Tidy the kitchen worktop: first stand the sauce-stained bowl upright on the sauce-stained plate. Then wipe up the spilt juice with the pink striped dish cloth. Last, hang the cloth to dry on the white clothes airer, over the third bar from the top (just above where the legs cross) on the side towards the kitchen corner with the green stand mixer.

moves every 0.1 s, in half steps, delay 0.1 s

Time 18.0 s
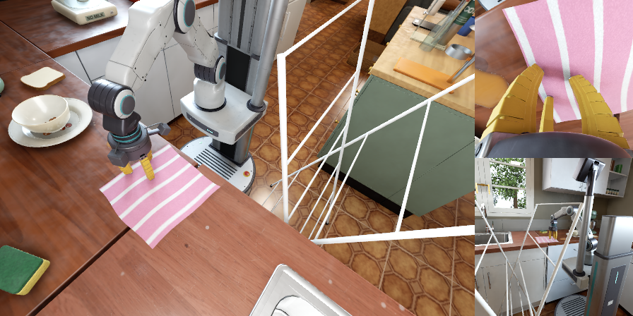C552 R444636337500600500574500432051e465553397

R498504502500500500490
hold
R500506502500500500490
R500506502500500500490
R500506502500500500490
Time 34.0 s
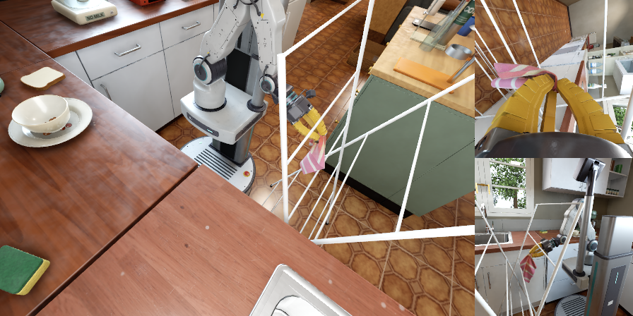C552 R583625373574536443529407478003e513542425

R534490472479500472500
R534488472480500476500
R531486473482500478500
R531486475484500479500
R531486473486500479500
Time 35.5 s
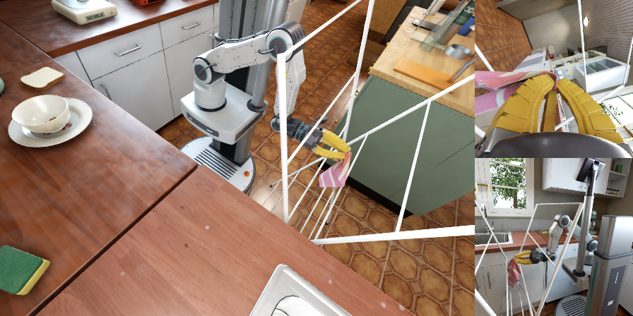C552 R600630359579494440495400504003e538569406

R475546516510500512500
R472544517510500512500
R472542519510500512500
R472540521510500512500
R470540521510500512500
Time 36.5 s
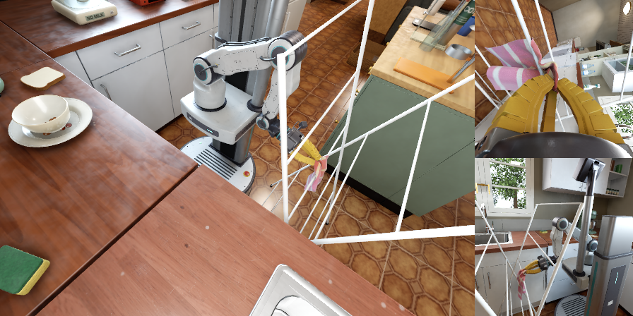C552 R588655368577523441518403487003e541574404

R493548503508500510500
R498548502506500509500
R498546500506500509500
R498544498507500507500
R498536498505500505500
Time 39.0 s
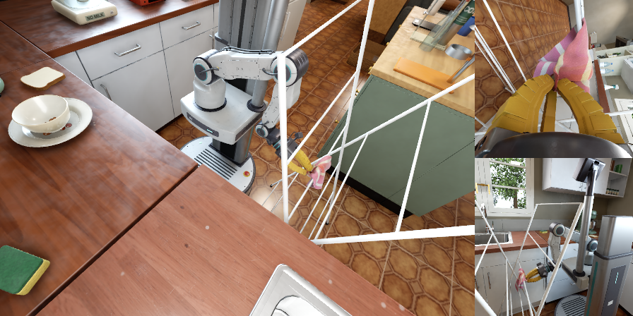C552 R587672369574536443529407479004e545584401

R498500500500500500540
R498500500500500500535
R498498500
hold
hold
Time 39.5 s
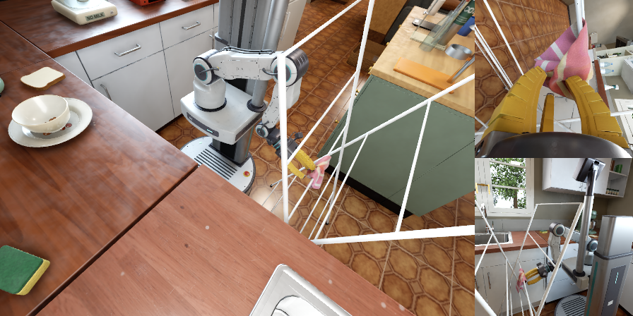C552 R587672369574536443529407479045e545584401

hold
R496500499500500500528
R489500506503500505500
R479502514508500510500
R472504521512500512500
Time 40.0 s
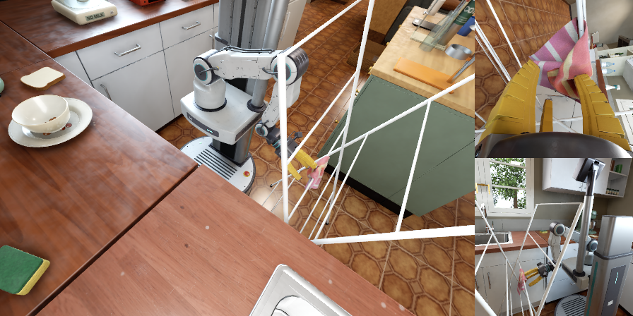C552 R586672370573539444531408477070e545583401

R467506526513500517500
R462506528513500517500
R463506526513500517500
R463506526513500519500
R463506526513500519500
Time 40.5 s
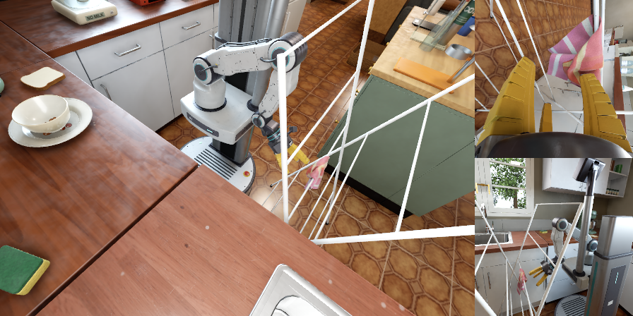C552 R577674377566556450545417467080e541575404

R469504523512500514500
R477504516510500512500
R486502510
R493500503
hold
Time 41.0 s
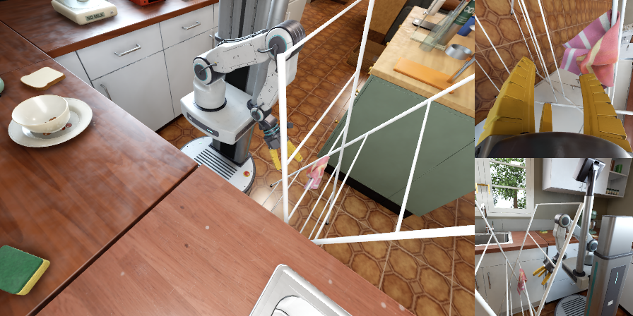C552 R571675381560566455553425461080e538568406

hold
hold
hold
R498498498
hold
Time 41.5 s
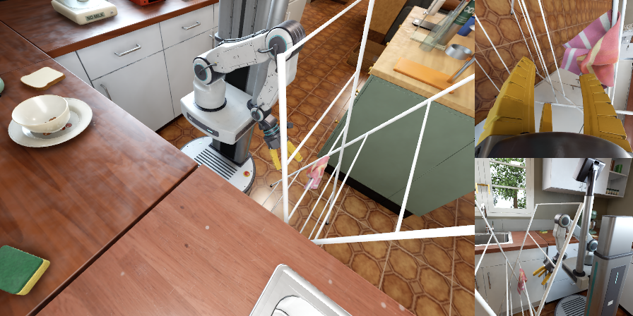C552 R571675381560566455553425461080e538568406

R498498498
hold
hold
hold
hold
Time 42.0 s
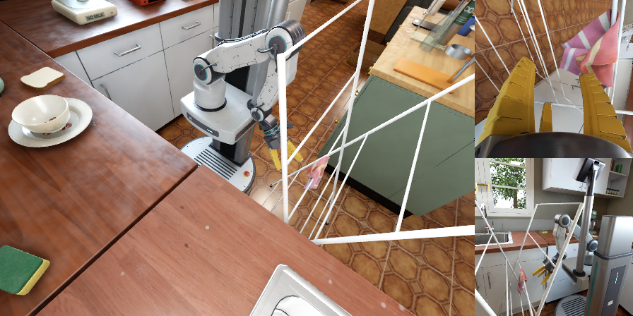C552 R571675381560566454553425461080e538568406

hold
hold
hold
hold
hold
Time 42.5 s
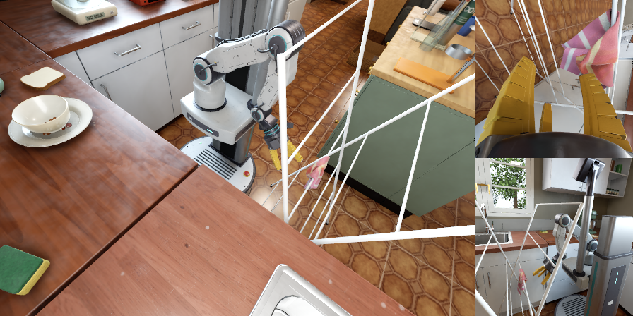C552 R571675381560566454553425461080e538568406

hold
hold
hold
hold
hold
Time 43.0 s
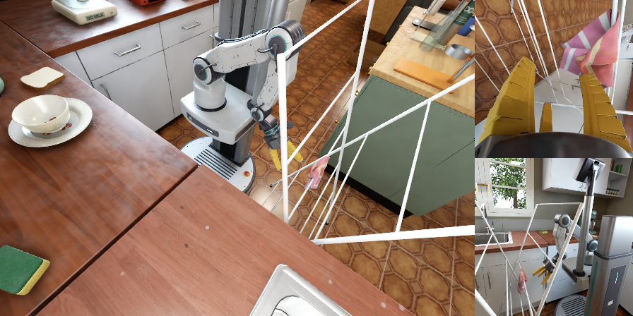C552 R571675381560566454553425461080e538568406

hold
hold
hold
hold
hold
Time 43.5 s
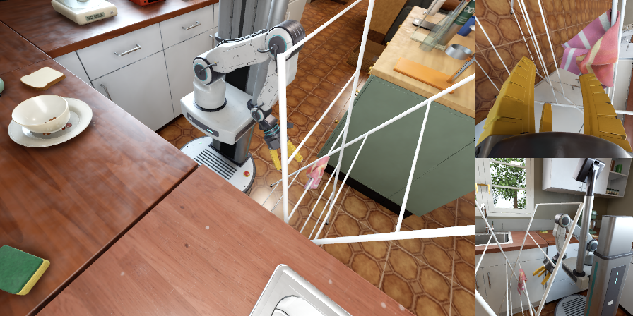C552 R571675381560566454553425461080e538568406

done
